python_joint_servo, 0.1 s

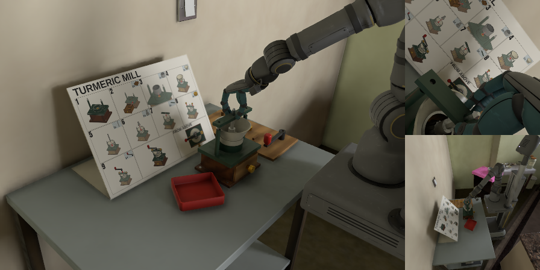R joints -36 -3 -7 128 -43 27 62, 429 147 182, 1 -2 -100, 100 1 1, 19, tips 12 24 104, 17 55 105, 3 56 105. Torso joints 538. Base. Camera -87 907 640, 55 -67 -50, -76 -65 5
arm.servo_j([-0.626, -0.052, -0.126, 2.241, -0.755, 0.473, 1.079])
arm.gripper.move(0.019)
arm.move_thumb(0.012, 0.024, 0.104)
arm.move_index(0.017, 0.055, 0.105)
arm.move_middle(0.003, 0.056, 0.105)
torso.move(0.538)
base.move(0.000, 0.000, 0.000)

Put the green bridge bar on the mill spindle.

arm.servo_j([-0.624, -0.040, -0.124, 2.247, -0.776, 0.460, 1.105])
arm.gripper.move(0.004)
arm.move_thumb(0.013, 0.039, 0.099)
arm.move_index(0.017, 0.046, 0.102)
arm.move_middle(0.004, 0.050, 0.103)
